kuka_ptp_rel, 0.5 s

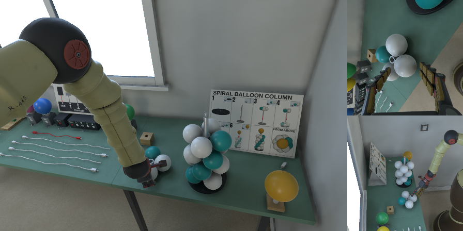R joints -11 19 52 102 -43 -29 -88, 523 194 78, 38 41 -83, -48 -68 -56, 89. Torso joints 339. Camera 192 -329 822, 57 56 -60, 63 -77 -10

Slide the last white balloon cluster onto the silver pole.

PTP_REL {A1 -1.50, A2 4.13, A3 0.91, A4 -4.67, A5 2.19, A6 -0.19, A7 -0.79}
